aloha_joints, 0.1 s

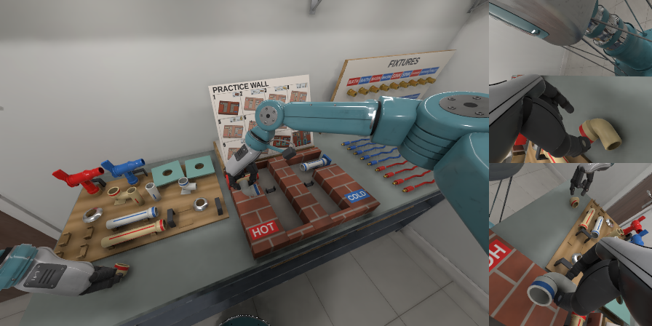R joints 105 17 -103 84 119 -60 -49, 470 1 124, 4 -14 -99, -28 95 -15, 12, tips 16 28 124, 15 64 126, 7 45 63. L joints 69 110 -91 139 116 -42 -102, 257 322 64, 34 -3 -94, 19 98 4, 29, tips 15 -17 124, 15 -77 125, 6 -44 74. Torso joints 298. Base. Head 0 43. Camera 155 0 509, 73 0 -68, 0 -100 0
[1.198, 1.926, -1.584, 2.419, 2.021, -0.727, -1.786, 0.30, 0.015, -0.017, 0.124, 0.015, -0.077, 0.125, 0.006, -0.044, 0.074, 1.826, 0.301, -1.796, 1.459, 2.084, -1.044, -0.855, 0.12, 0.016, 0.028, 0.124, 0.015, 0.064, 0.126, 0.007, 0.045, 0.063, 0.298, 0.000, 0.000, 0.000, -0.002, 0.751]

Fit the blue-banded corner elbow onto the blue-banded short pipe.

[1.198, 1.924, -1.584, 2.419, 2.021, -0.726, -1.786, 0.30, 0.015, -0.016, 0.124, 0.015, -0.076, 0.125, 0.006, -0.043, 0.074, 1.823, 0.328, -1.797, 1.471, 2.078, -1.022, -0.835, 0.00, 0.016, 0.037, 0.122, 0.016, 0.053, 0.122, 0.007, 0.045, 0.063, 0.298, 0.000, 0.000, 0.000, -0.001, 0.751]
